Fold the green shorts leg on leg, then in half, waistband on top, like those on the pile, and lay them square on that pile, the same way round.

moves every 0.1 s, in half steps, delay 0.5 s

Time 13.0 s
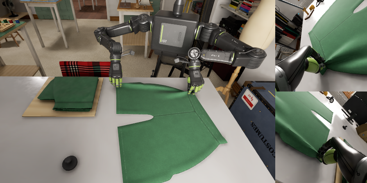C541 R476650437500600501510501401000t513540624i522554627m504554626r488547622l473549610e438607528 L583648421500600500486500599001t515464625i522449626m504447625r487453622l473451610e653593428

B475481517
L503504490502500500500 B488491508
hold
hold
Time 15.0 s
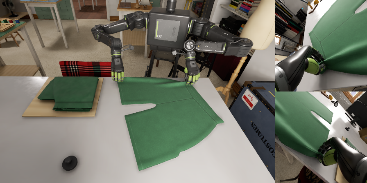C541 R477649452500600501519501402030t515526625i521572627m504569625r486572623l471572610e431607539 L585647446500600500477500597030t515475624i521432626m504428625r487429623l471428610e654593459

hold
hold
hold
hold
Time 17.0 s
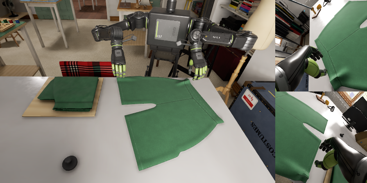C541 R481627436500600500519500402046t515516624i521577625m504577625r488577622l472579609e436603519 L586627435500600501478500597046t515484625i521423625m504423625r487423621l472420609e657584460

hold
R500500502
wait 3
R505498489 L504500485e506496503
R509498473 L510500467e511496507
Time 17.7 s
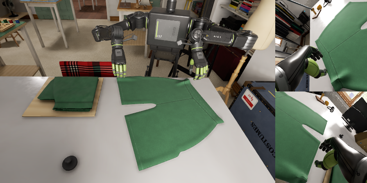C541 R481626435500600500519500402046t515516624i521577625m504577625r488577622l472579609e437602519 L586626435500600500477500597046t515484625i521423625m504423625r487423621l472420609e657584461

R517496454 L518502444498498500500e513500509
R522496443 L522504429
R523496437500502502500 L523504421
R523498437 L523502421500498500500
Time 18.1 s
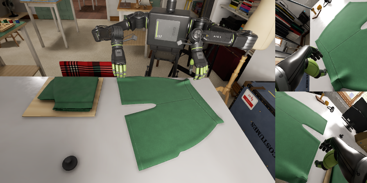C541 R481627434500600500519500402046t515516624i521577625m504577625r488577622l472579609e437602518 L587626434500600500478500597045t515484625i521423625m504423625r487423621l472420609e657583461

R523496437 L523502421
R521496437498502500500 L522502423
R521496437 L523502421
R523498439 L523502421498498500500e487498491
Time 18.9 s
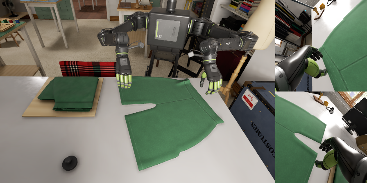C541 R490626408500600501518501402046t515516624i521577625m504577625r488577622l472579609e453600496 L596628402500600501476499597045t515484625i521423625m504423625r487423621l472420609e658585461

R504496485 L504498481
hold
L498496502
hold
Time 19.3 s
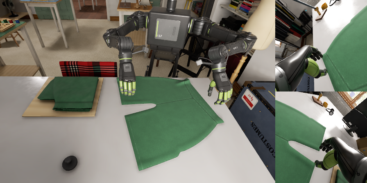C541 R495626395500600501517501401046t515516624i521577625m504577625r488577622l472579609e464596487 L601629386500600501475499597045t515484625i521423625m504423625r487423621l472420609e654585459

hold
hold
hold
hold
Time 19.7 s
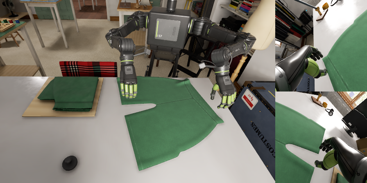C541 R496626393500600500517500401046t515516624i521577625m504577625r488577622l472579609e466596486 L602629383500600500474500597045t515484625i521423625m504423625r487423621l472420609e653585458

L496496502
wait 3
R498498504 L498498502
R496498504 L496498502 B500500501
R492498505 L494498503500502500500 B501500502
R491498507500502500500 L492498501 B501500504
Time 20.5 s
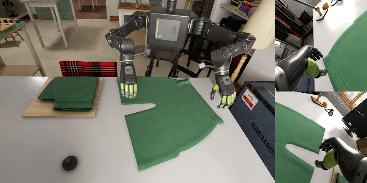C541 R496626393500600500517500401046t515516624i521577625m504577625r488577622l472579609e466596486 L601629383500600500474500597045t515484625i521423625m504423625r487423621l472420609e653585458

R491498509 L488498501500502500500 B501499505
R489498509500502500500 L486496502 B501499506
R485496512500504500500 L484496502500504500500 B501499507
R481498512 L482496500 B501499508
R481498514500504500500 L480498500500504500500 B502499509
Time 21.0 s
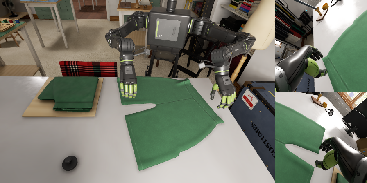C541 R495626393500600500517500401046t515516624i521577625m504577625r488577622l472579609e466596486 L601629383500600500474500597045t515484625i521423625m504423625r487423621l472420609e653585458

R480498516500504498500 L476498501498504498500 B502499511
R478498517500504500500 L474498499500506498500 B502499512
R476498519500506500500 L474498499500506500500 B502499512
R474496521500506500500e481512514 L472496499 B502499513
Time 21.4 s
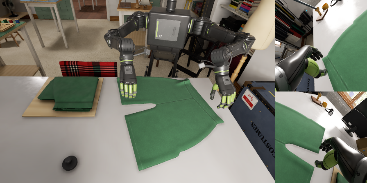C541 R495626393499600500517500401046t515516624i521577625m504577625r488577622l472579609e464596485 L601629383499600500474500597045t515484625i521423625m504423625r487423621l472420609e652585458

R472498521500506500500 L470498499500506500500e481496490 B503499515
R468500522500506500500 L468496500500508500500 B503498516
R466496522500506500500 L464494498498508500500 B503498517
R466500524500506500500 L462500498500506500500 B503498517
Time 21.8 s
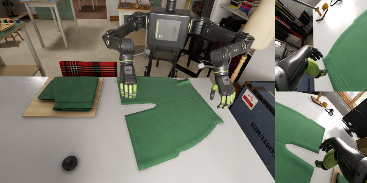C541 R495626393500600500516500401046t515516624i521577625m504577625r488577622l472579609e461597484 L601629383500600500475500597045t515484625i521423625m504423625r487423621l472420609e652586459

R465496526500508500500 L462496498500506500500 B503499518
R465498526500508500500 L462498498500508500500 B503498519
R463498526500508500500 L460498498500508500500 B504498520
R461498529500508500500 L458498499500508500500 B504498521
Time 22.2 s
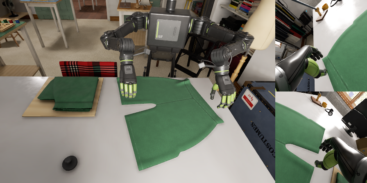C541 R495626393500600500517500401046t515516624i521577625m504577625r488577622l472579609e458598482 L601629383500600500475500597045t515484625i521423625m504423625r487423621l472420609e651585460

R459498529500508500500 L455498497500508500500 B504498521
R461498531500508500500 L455498497498510500500 B504498521
R459498531500510500500 L454496499498510500500e473494489 B504498522
R457498531502510500500 L454498499500510500500 B504498523
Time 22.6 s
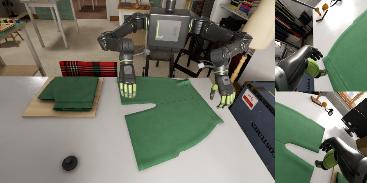C541 R495626394499600500516500401046t515516624i521577625m504577625r488577622l472579609e454599480 L601629383500600500475500597045t515484625i521423625m504423625r487423621l472420609e649585461

R455498531502510500500 L453498497500508500500 B504498524
R455494531500510500500 L451494495500508500500 B504498524
R457500533500510500500 L451498497500510500500 B504497524
R455498533500510500500 L449498498500510502500 B504497524
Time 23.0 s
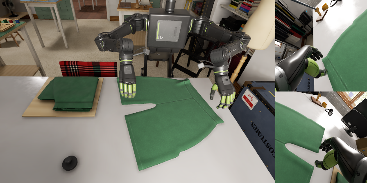C541 R495626394500600499516500401046t515516624i521577625m504577625r488577622l472579609e450600478 L600629383500600499475501597045t515484625i521423625m504423625r487423621l472420609e648585462

R453498533500510500500 L447500498500510500500 B504498525
R453498533500510500500 L449498498498510500500 B505498525
R456498535500510500500 L451498497498510500500e470498487 B505498525
R456498535502510500500e468494540 L449498498500510500500e468494487 B504497525
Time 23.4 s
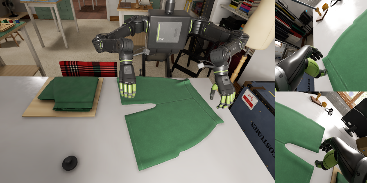C541 R495626394500600500516500401046t515516624i521577625m504577625r488577622l472579609e446600475 L601629383500600500475500597045t515484625i521423625m504423625r487423621l472420609e646585464

R453498533500510500500 L449496498500510500500e464496484 B504497525
R454500535500510500500 L450500500500510500500e466502486 B505497526
R453494533500510500500 L449494498498512502500 B505498525
R457498533502510500500 L451500497500510502500 B504498525
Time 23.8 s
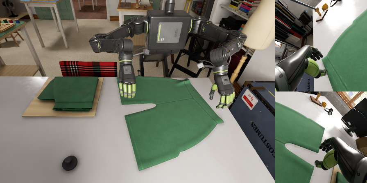C541 R494626394500600500516500401046t515516624i521577625m504577625r488577622l472579609e444600474 L600629383500600500475500597045t515484625i521423625m504423625r487423621l472420609e645586465

R458498535500510500500 L451500497500510500500 B504498525
R456496535500508500500 L452496499500510500500 B504498524
R453498533500508500500 L450496500498510500500 B504498524
R457498531500510500500 L451498497498510500500 B504497524
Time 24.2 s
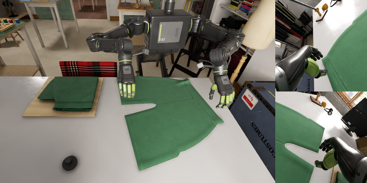C541 R494626394500600500516500401046t515516624i521577625m504577625r488577622l472579609e440597472 L600629383500600500475500597045t515484625i521423625m504423625r487423621l472420609e643585467

R459498531500510500500 L455498497500510500500 B505497523
R459498531500510500500 L455498497500508500500 B505498523
R459498531500510500500 L455498497500508500500e469494489 B504498522
R463496530500508502500 L458498499500508500500 B503498522
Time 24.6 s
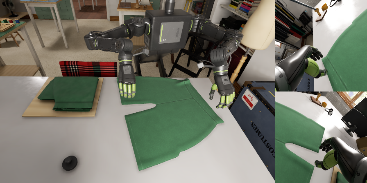C541 R494626394500600500516500401046t515516624i521577625m504577625r488577622l472579609e437594471 L600629383500600500475500597045t515484625i521423625m504423625r487423621l472420609e641585468

R461496531500508500500 L458496501500508500500 B503498521
R463496528500508500500 L460494498498508500500 B504498520
R465498528502508500500 L462498498498508500500 B504498519
R468500524502508500500 L464500498500508500500 B503498519
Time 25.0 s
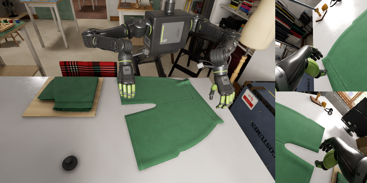C541 R494627393500600500516500401046t515516624i521577625m504577625r488577622l472579609e435589470 L600630383500600500475500597045t515484625i521423625m504423625r487423621l472420609e638585470

R468498524500506500500 L464498498500508502500 B503498518
R469496526500506500500 L466496500500508502500 B503498517
R470496523500506500500 L468496500500506500500 B503499516
R472498521500506500500 L470498499500506500500 B503499515
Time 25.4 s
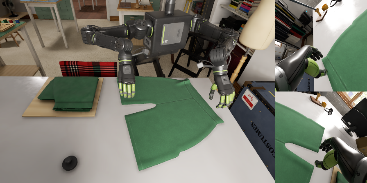C541 R494626394500600500516500401046t515516624i521577625m504577625r488577622l472579609e434584470 L600629383500600500475501597045t515484625i521423625m504423625r487423621l472420609e637585471

R474498519500506500500 L472498501498506500500 B503499514
R476498519500506502500 L476498501498504500500 B502498513
R480498518500504500500 L476498501500504500500 B502499512
R480498516500504500500 L476498501500504500500 B502499511
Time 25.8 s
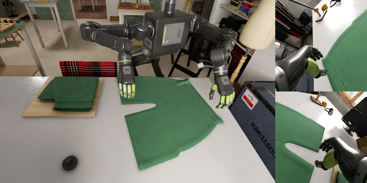C541 R494626394500600500516500401046t515516624i521577625m504577625r488577622l472579609e434579471 L600629383500600500475500597045t515484625i521423625m504423625r487423621l472420609e635585472

R481496514500504500500 L480498500500504500500 B502499510
R485496514500504500500 L484498500500504500500e485492496 B501499509
R487498511 L484498502500504500500 B501499508
R487496511500502500500 L488496501 B501499507
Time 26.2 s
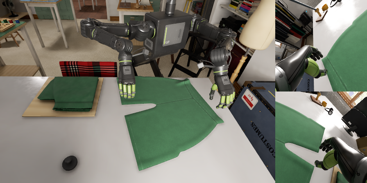C541 R494627394500600500516500401046t515516624i521577625m504577625r488577622l472579609e435575471 L600629383500600500475500597045t515484625i521423625m504423625r487423621l472420609e634586473

R491496509500502500500 L490496501500502500500 B501499506
R493498507 L492496501 B501500504
R497498506500502500500 L496496500498502500500 B501500503
L498498502
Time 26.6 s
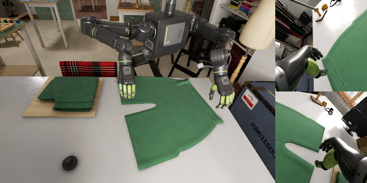C541 R494627394500600500516500401046t515516624i521577625m504577625r488577622l472579609e435573471 L600630383500600500475500597045t515484625i521423625m504423625r487423621l472420609e633585473

hold
R498498502 L498498502
hold
hold
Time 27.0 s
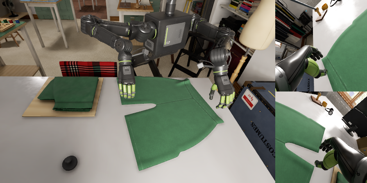C541 R494626394500600500516500401046t515516624i521577625m504577625r488577622l472579609e436572472 L600629383500600500475500597045t515484625i521423625m504423625r487423621l472420609e632585474

hold
R505500489 L502500502
R507502471
R510504449 L504504500
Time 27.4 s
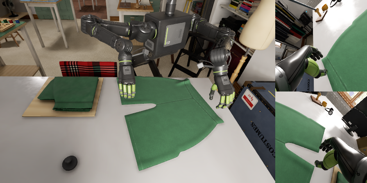C541 R494626394500600500516500401046t515516624i521577625m504577625r488577622l472579609e436571472 L600629383500600499475501597045t515484625i521423625m504423625r487423621l472420609e633585474

R514508430 L504506498
R517510422 L504508498
R519508417 L504508498
R519506417 L504506500
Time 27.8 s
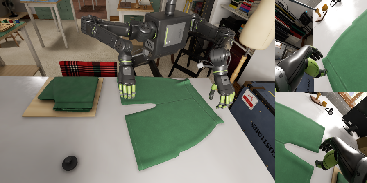C541 R495627391500600500516500401046t515516624i521577625m504577625r488577622l472579609e437573469 L600630383500600499475501597045t515484625i521423625m504423625r487423621l472420609e633585474

R517508420 L504506500
R517508422 L504506500
R517506420 L504506500
R517506418498502500500 L504506500
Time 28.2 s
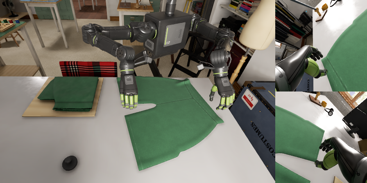C541 R498629374500600501516501401046t515516624i521577625m504577625r488577622l472579609e442582454 L601632382500600499475501597045t515484625i521423625m504423625r487423621l472420609e632586473

R517506418 L504506500
R517508418 L504506500
R517508420 L506506499500498500500
R515506422 L504506500
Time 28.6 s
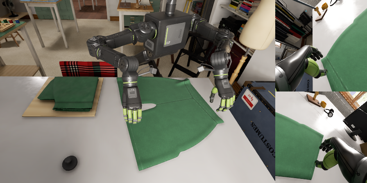C541 R502632356500600501516501401046t515516624i521577625m504577625r488577622l472579609e452593440 L601633381500600499475501597045t515484625i521423625m504423625r487423621l472420609e632587473

R516504424 L504506500
R512502442 L502504500
R508500465 L502502502
R502498486
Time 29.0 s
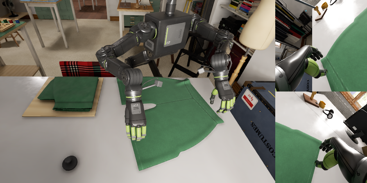C541 R505634338501600502515501401046t515516624i521577625m504577625r488577622l472579609e467599428 L602635380500600500475500597045t515484625i521423625m504423625r487423621l472420609e631588473

R500496498
hold
R500496502
hold
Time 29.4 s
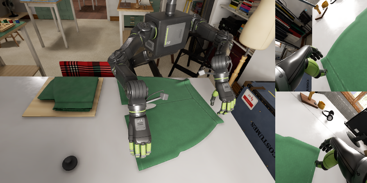C541 R508636325500600501515501401046t515516624i521577625m504577625r488577622l472579609e481599420 L603637379500600500474500597045t515484625i521423625m504423625r487423621l472420609e631589473

R500496502498500500500
R500496504
L502496504
hold
L502498504
hold
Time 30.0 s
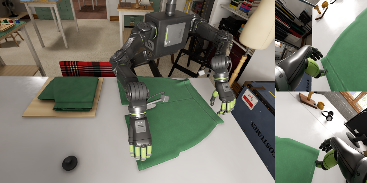C541 R508636324500600500515500401046t515516624i521577625m504577625r488577622l472579609e482599420 L603637379500600500474500597045t515484625i521423625m504423625r487423621l472420609e631589473

hold
R504514498 L502512498
R505530493500502500500 L503526494502502500500
R507538491 L503532492
